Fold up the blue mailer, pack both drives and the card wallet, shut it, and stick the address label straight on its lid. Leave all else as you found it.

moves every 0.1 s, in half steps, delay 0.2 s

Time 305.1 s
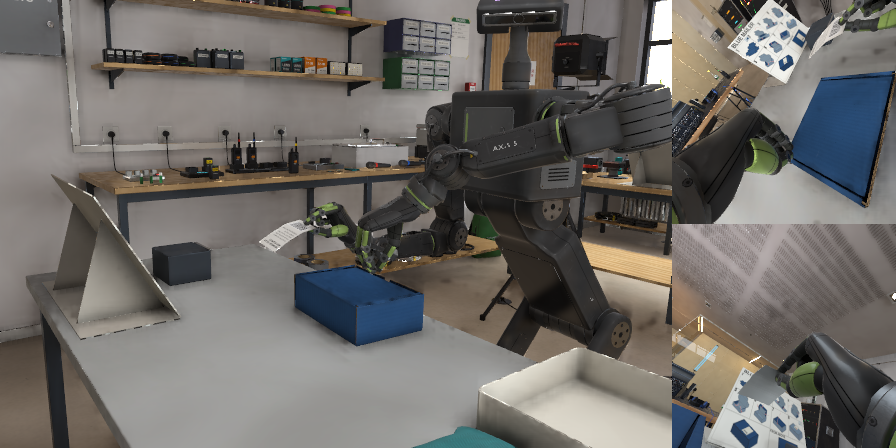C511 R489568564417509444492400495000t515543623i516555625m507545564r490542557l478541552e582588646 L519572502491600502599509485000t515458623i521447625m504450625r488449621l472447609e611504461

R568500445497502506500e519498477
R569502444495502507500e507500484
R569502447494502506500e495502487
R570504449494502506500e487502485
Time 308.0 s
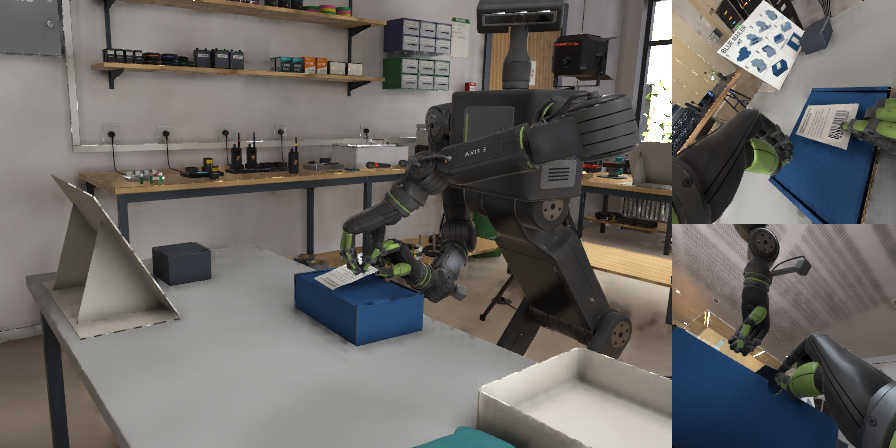C511 R520584539417517447485401491000t516543623i516555625m507545564r490542557l478541552e588588637 L512576513491600502599509486000t515458623i521447625m504450625r488449621l472447609e599508465

hold
hold
hold
hold
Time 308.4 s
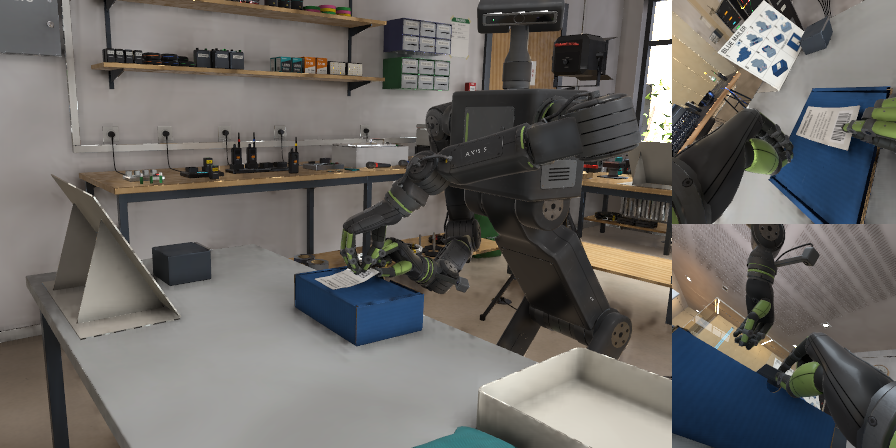C511 R521585539419526448478404486000t516544623i516555625m507545564r490542557l478541552e591587638 L513576513491600502599509486000t515458623i521447625m504450625r488449621l472447609e599508465

L500498504
L499498505
hold
hold
hold
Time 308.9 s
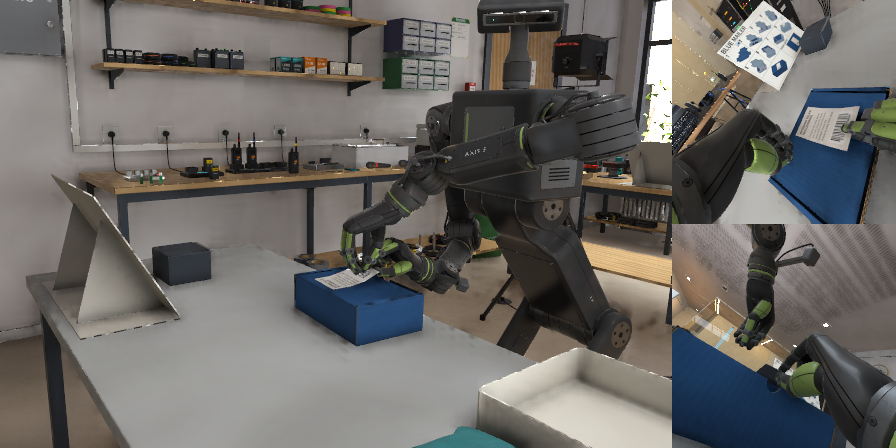C511 R521585539419526448477404486000t516544623i516555625m507545564r490542557l478541552e591587638 L512576513491600502598509485000t515458623i521447625m504450625r488449621l472447609e599508465

L487508530499500498500
L472518560
L465524571e434518529
L467524567498500501500
L475526553
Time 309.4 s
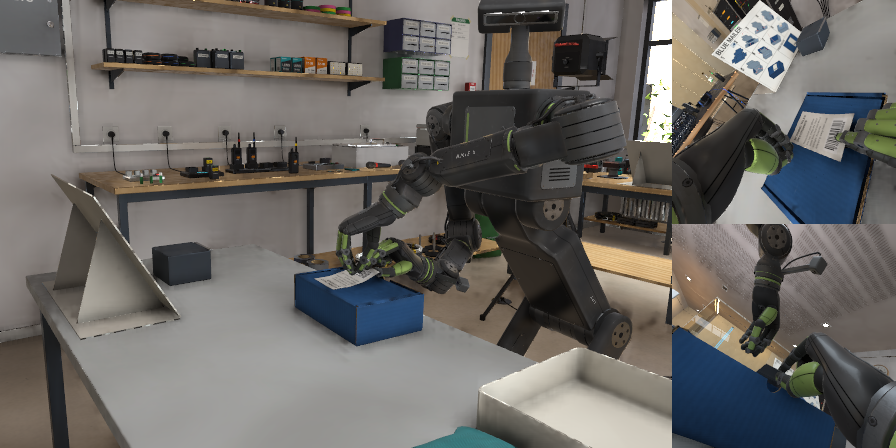C511 R521585539419526448478404486000t516544623i516555625m507545564r490542557l478541552e591587638 L510578520492600502599508485000t515458623i521447625m504450625r488449621l472447609e593510467

R501500502 L484528537
L491530517
L495528503
L498528497t501490497i499505498m500502499
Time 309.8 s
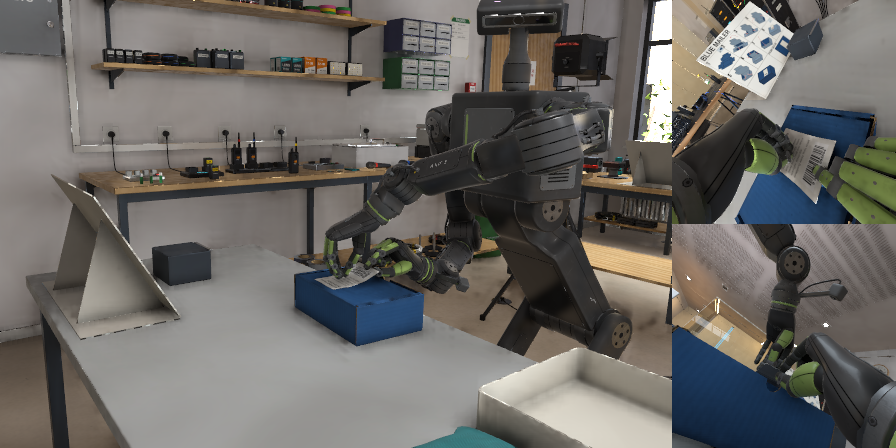C511 R521585539419527448477404486000t516544623i516556625m507545564r490542557l478541552e591588638 L504584531492600501599508485000t515458623i521447625m504450625r488449621l472447609e582515473

L500536493t503475489i499514494m501507497
Lt506462478i498521489m501511494
Lt506463477i498522488
L502534496
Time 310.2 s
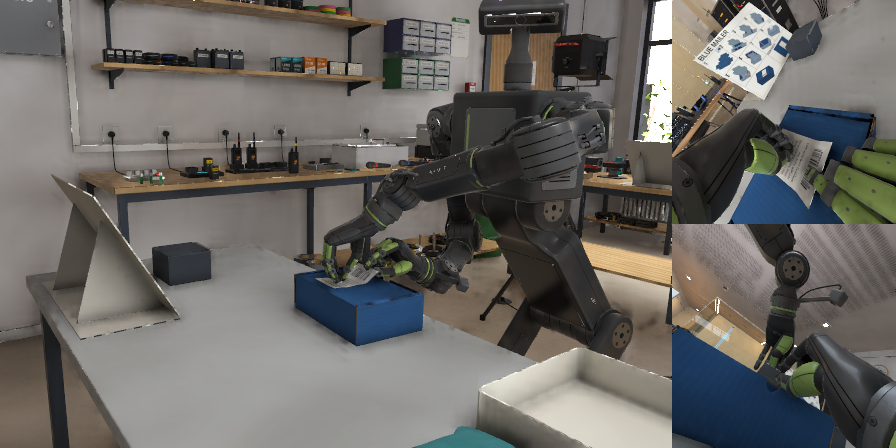C511 R521585539418526448478404486000t516543623i516555625m507545564r490542557l478541552e591588638 L503586531490599502598510485000t515455622i521447625m504451624r488449621l472447609e582517474

L502534496
Rt501504499i501496499
R498498501502500499500t500501500i500499500e497494502 L502530496
R497496499502500496500t500499500i500501500e498494504 L503528498
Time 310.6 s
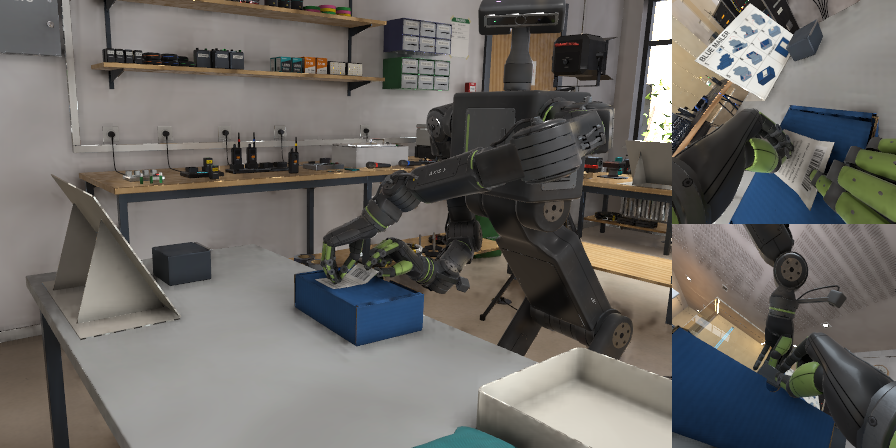C511 R521585539418526448478404486000t516544623i516555625m507545564r490542557l478541552e591588638 L503586531489599501598511485000t515453622i522449624m506453623r488449621l472447609e582518474

R495492499502500496500t500497500i499503500e499498503 Li497521489
R496492500502500496500t500495500i499505500e499502503
R496492500501500495500t500484500i499511500m500500502r500499504l501498502e501500502
R496494500501500495500t499483500i499509500m500497505l501498503e501500502
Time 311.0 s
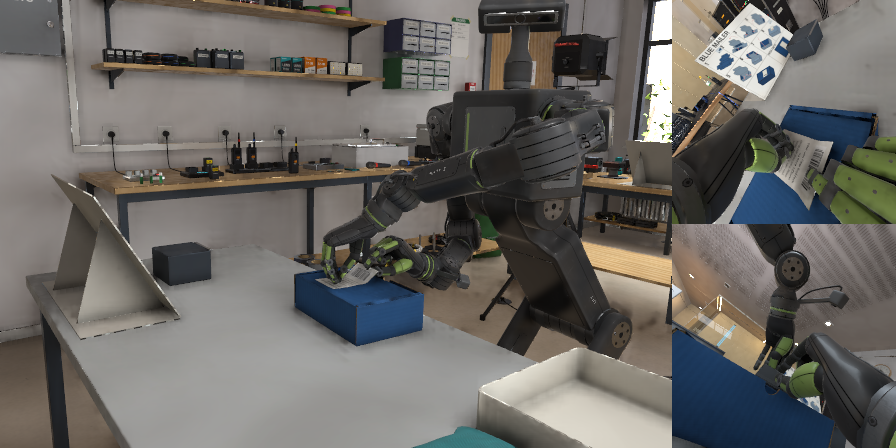C511 R521584539419529449475404484000t516541624i516557625m507545565r490542557l478541552e591587638 L503586531489599501598511485000t515453622i522449625m506453623r488449621l472447609e582517474

R493494500504500495500t499484500m500498505l500499502e501500502
R496498500504500495500t499487500m500500503r500500502l500500502e504500502
R503502505t499488500m500500502r500500502l500500502e507498508 Lt505469480i498519490m498507496
R513504511m500500502e510498513 Lt503476486i498514494m498505498
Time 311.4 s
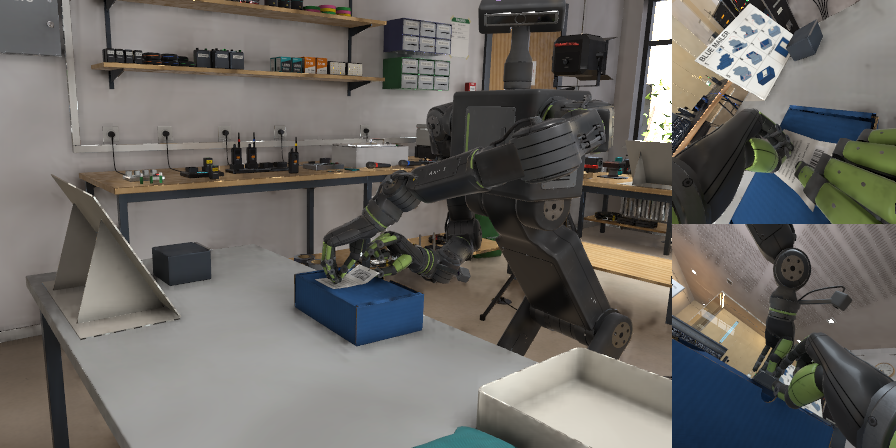C511 R521582538420533449472406482012t516528623i515567625m507543569r490541561l479539555e591587639 L503586531489599501598511485000t515452622i522448625m506452624r488449621l472447609e582517474

R520506514t498492500m499499503r500500502l500500502e511496519 Lt502484491i499510496m499502499
R525508516m499500502r500500502e512496521 Lt502493496i500504499m500499501
R522508515t497493500m500500502l500500502 Lt501502499i500498501m499497502
Rm500501502r500500502 Lt500505500i500495502m499496503
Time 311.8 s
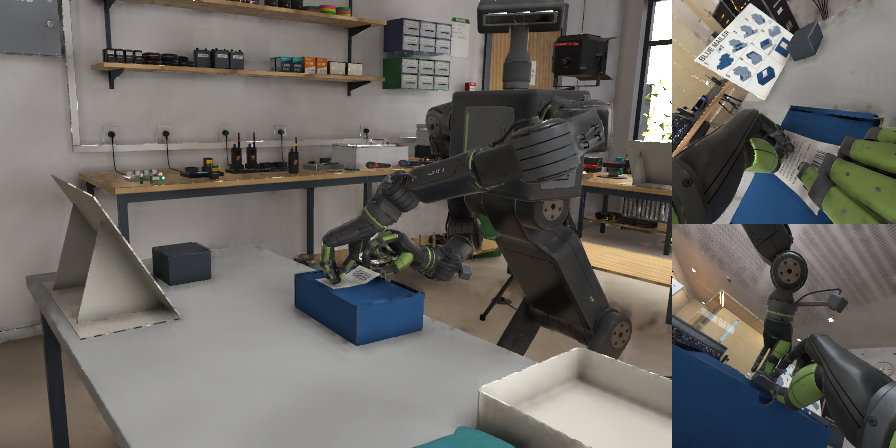C511 R522582540420533450472406483015t516525624i515567625m506542572r490541564l478539557e592587640 L502586531489599502598511485000t514453621i522450624m504453623r488449621l472447609e582517474

Rt498493501 Lt502490495i500503499m500499501
Rr500499501l501500501 Lt502487495i499504498
R500506500 Lt502486495i499505498m500501500
R504502502504500495500t499493501 Lt502486495i499506498
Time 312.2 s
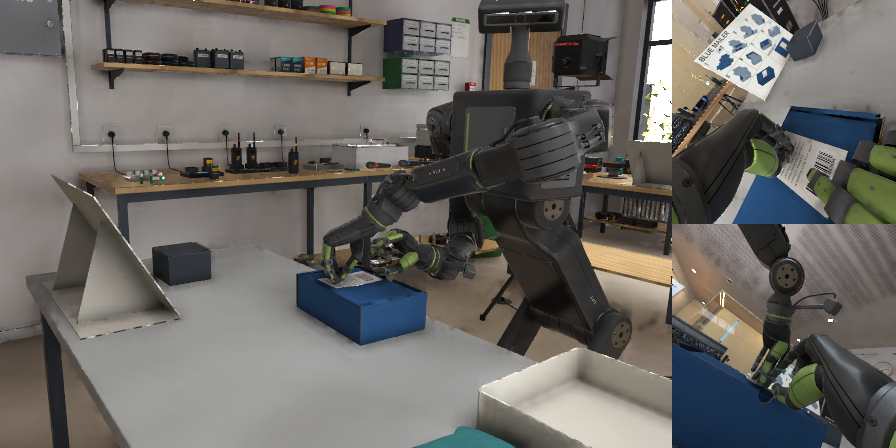C511 R525582541420533450472406483015t514526624i515568625m506543574r490541566l478539559e594587642 L502586532489599501598511485000t514455621i522450624m503453623r488449621l472447609e582517474

R508496507505500493500 Lt503486495m501502500
R517492513503500494500t500496501 Lt503485494i498507497
R524492518504500495500t501499500 Lt503484493i498508496m501502499
R527494519502500496500t501505500 Lt503487494i498506497m500502499
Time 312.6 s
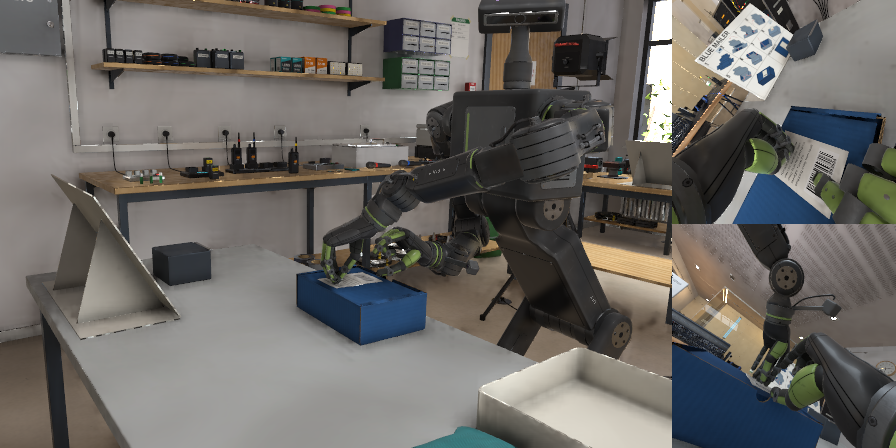C511 R527581542422537450468407480020t513520625i515568625m506543574r490540566l479539560e597586642 L502586531489599501598511485000t514453621i523451624m504453623r488449621l472447609e582517474

R526496517502500496500t501506499e515492526 Lt501495498i499502500m500500501
R514498513 Lt500505501i500497501m499497502
Rt501503500 Li500497501
Li500497501
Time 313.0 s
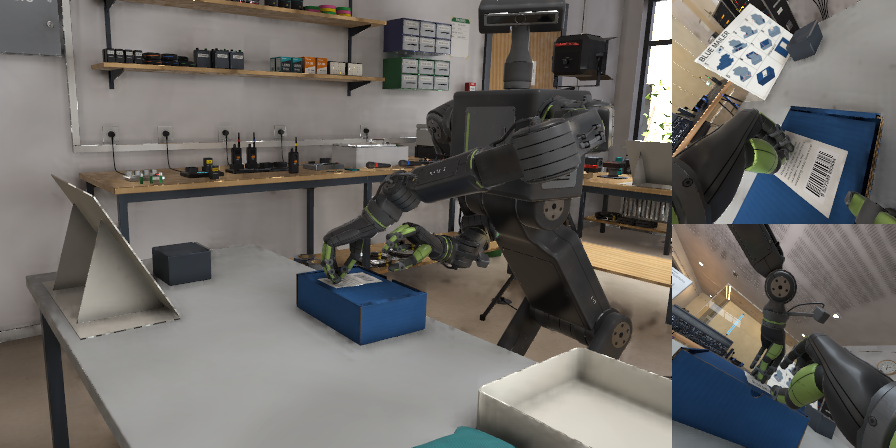C511 R533580546423540451466409478016t515524624i515568625m506543574r490540566l479539560e603583646 L503586532489599501598511485000t514453621i522450624m503452623r488449621l472447609e582517474

R496500498 Lt502488494i499505498m500501500
Lt504476487i499512494m501504498
Lt504475487m501505498
R495502499 Lt504476488i497511495
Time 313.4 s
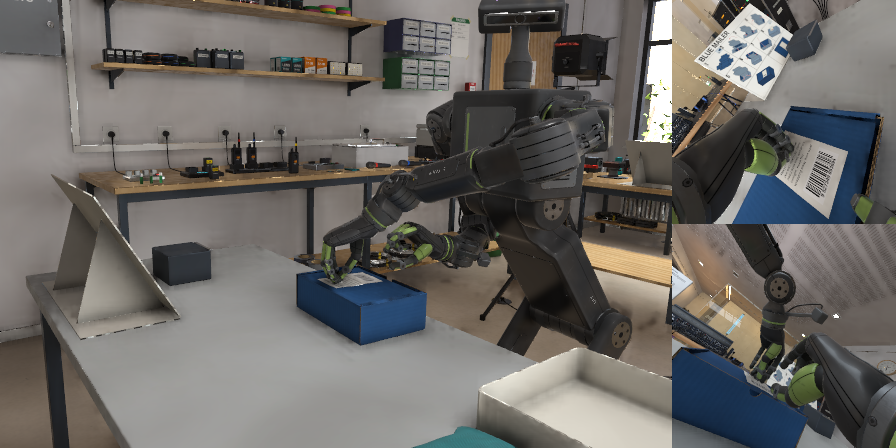C511 R533580546423540451466409478014t515526625i515568625m506543574r490540566l479539560e603583647 L502586532489599501598511485000t514454621i522450624m503453623r488449621l472447609e582517474

R494502497 Lt503485492i496506497
Li496506497
Li496507497m500502499
Lt503491495i496508496m501503499
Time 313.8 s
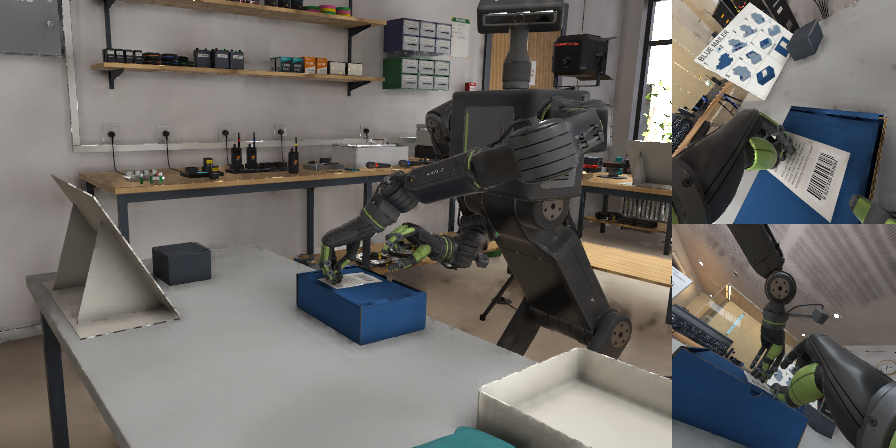C511 R532580546423540451466409478014t515526625i515568625m506543574r490540566l479539560e603583647 L502587532489599501598511485000t516437613i524456621m504456621r488450621l472447609e581518474

hold
R493496511t500492500i500508500 Lt502498499i497503498m500500501
R470490545t500488500i500512500 Lt500506504i498500500m500498502
R448484574501500497500 L510516497t498513508i499497501m499496503
R439480586e480490569 L515494505t498520511i501493502m499493504
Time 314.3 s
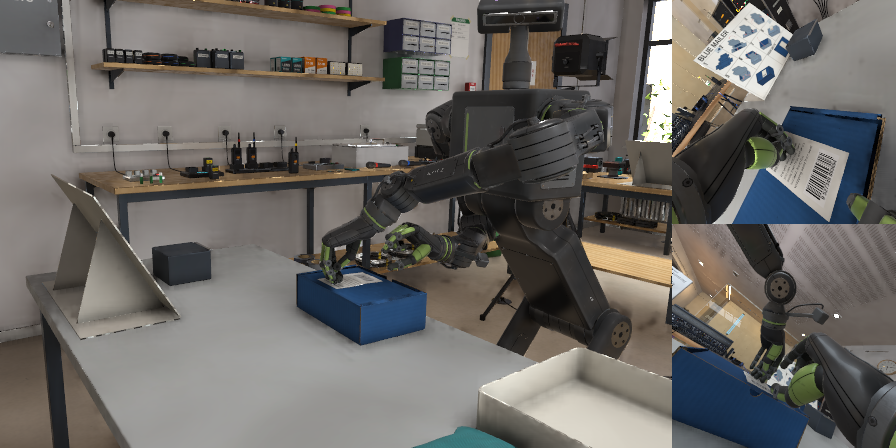C511 R532580547423540451466409478016t515525625i515569625m506543574r490540566l479539560e603583647 L502587532489599501598511485000t516435614i523455621m505457621r488449621l472447609e581518474

R440480588e460490578 L525478516t498521510
R440478588500498500500e473486569 L538476526t498521509i501495500
R441478589502500499500e486480561 L545488530t497521509i501496500m499494502
R442478588 L530508520i502495500
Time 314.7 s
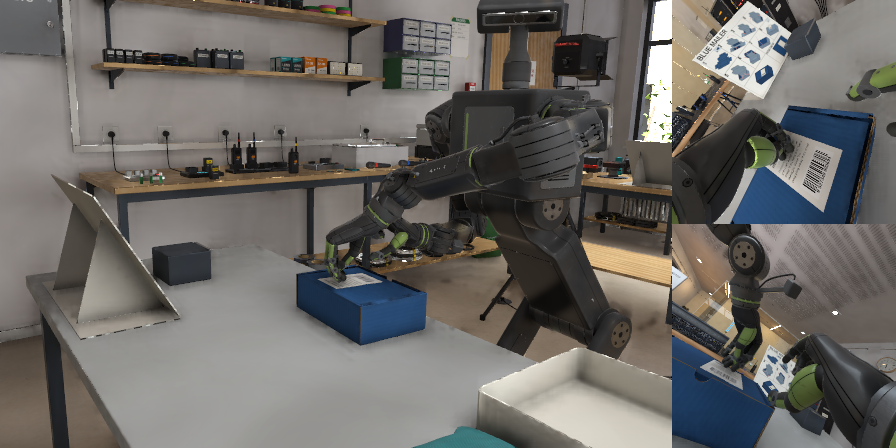C511 R520577564423542451465409478032t515514625i515579625m506543574r490540566l479539560e598581662 L505585533491600501599509486000t514436616i523451622m504456623r488449621l472447609e582516474

R443478586502500499500 L511522507t497521509
R441478587 L504528502
R449480575 L501522502t496518507i502496502
R471488542 L503516501
